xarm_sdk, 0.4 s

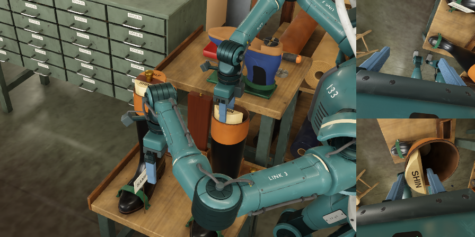R 405 -63 944, -2 -1 -100, -6 -100 1, 49. L 475 245 977, 0 0 -100, 0 -100 0, 110. Base. Camera 100 1016 1801, 31 -72 -62, -92 -40 1
right.set_servo_cartesian([405.4, -63.4, 944.0, 179.6, 1.2, -3.6])
right.set_gripper_position(379)
left.set_servo_cartesian([475.1, 245.0, 976.6, 180.0, 0.0, 0.0])
left.set_gripper_position(850)
base.move(0.0, 0.0, 0.0)

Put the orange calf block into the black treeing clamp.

right.set_servo_cartesian([428.1, -99.7, 992.6, 180.0, -2.8, -3.7])
right.set_gripper_position(603)
left.set_servo_cartesian([474.9, 245.0, 976.8, 180.0, 0.0, 0.0])
base.move(0.0, 0.1, 0.0)
